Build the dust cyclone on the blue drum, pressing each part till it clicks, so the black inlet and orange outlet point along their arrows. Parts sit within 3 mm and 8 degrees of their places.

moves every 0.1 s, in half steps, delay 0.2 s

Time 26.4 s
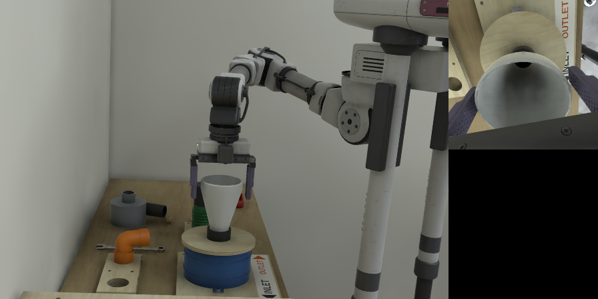C513 R504602592501600500599499510110e529538678

R485442521500500500460
R471456541502500501460
R458476560501500498460
R447492576501500498465
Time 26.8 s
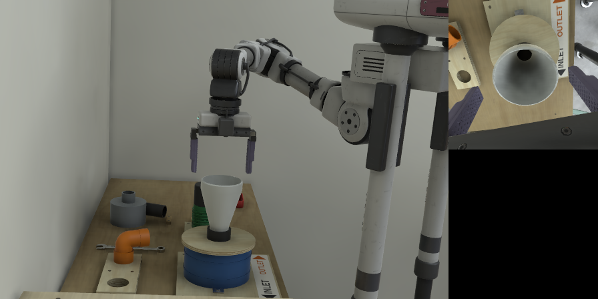C513 R501588597500600500599500510103e534534680

R440506584
R440514586
R440520586
R440524586
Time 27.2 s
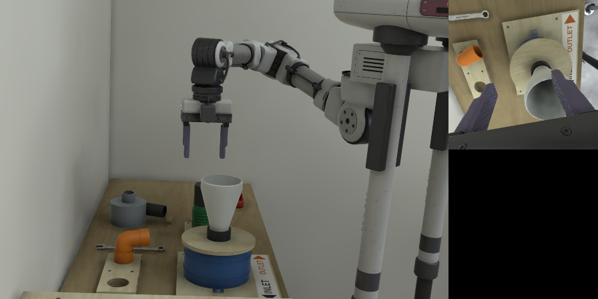C513 R491587611502600500599498510070e541539686

R442528585
R442532585
R442534585501500503500e507534511
R443536583
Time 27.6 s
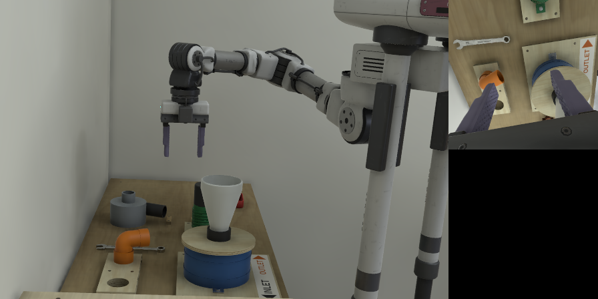C513 R477594632502600499599498510068e544544690

R444540581
R442540580
R442544578
R444546579
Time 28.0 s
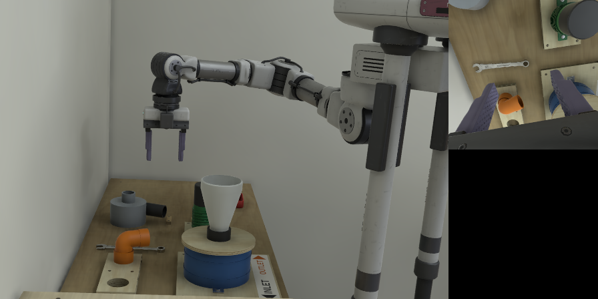C513 R465602650501600499599499510068e544551691

R447548578
R445550575
R446554573
R450558568
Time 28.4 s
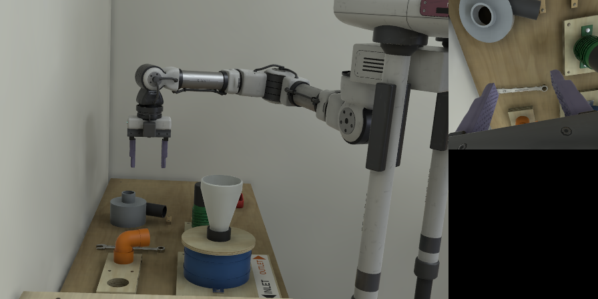C513 R455610665501600499599499511068e540556689

R457556558
R466552544
R476544530
R487536515
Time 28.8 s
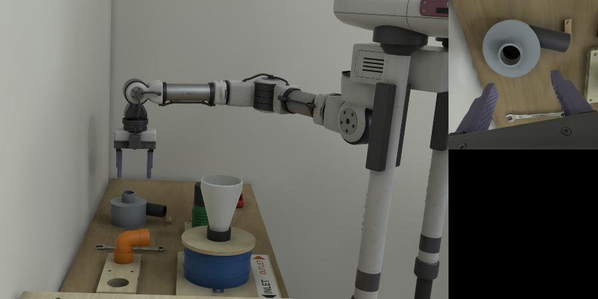C513 R445622679501600499599499510068e534562685

R494524506
hold
hold
hold
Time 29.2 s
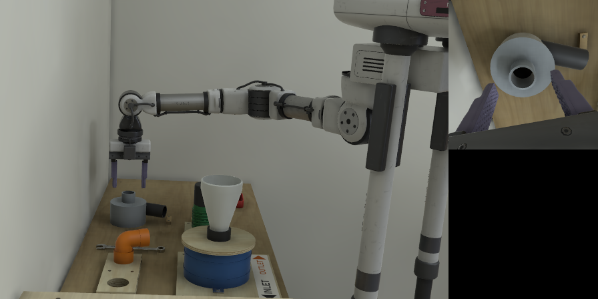C513 R443629683500600500599500510068e532565684

hold
R501518498
R503536499
R503542499
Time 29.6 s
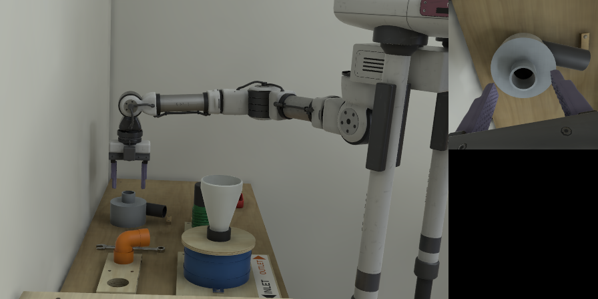C513 R443630682500600500599500510068e532565684

R500536500500500500460
R500524500500500500460
R500512500499500502460
hold
